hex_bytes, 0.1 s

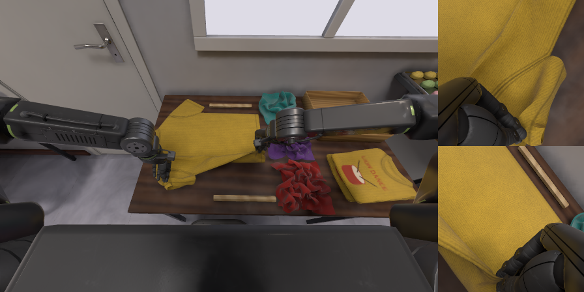R 150 469 277, 5 97 -24, -21 25 95, 0, tips 13 35 105, 19 44 106, 3 40 106, -11 38 102, -23 40 92. L -185 485 168, -7 77 -64, -9 -64 -76, 0, tips 11 -40 104, 18 -39 104, 5 -47 108, -11 -38 102, -23 -40 91. Base. Head 0 58. Camera 1310, 0 85 53, 100 0 0

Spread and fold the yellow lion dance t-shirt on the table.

8087A282886281E839FFF8008008008008008008008008008008008008008008008007FA808800800800FED800800800800800800800800800800800800800800800800800800800800
